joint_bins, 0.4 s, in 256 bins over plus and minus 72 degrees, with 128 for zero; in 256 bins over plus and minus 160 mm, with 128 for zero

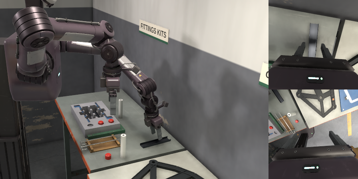R joints -13 130 33 131 -72 38 153, 361 -260 1158, 0 0 -100, 0 -100 0, 110. L joints 86 -2 -122 54 -58 0 -7, 606 27 853, 24 9 -97, 36 -93 0, 55. Torso joints 791. Base. Camera 306 -1290 1630, 12 92 -37, 99 -12 3

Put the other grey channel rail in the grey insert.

128 128 128 128 128 128 128 255 122 124 125 119 132 128 125 57 128 128 128 128
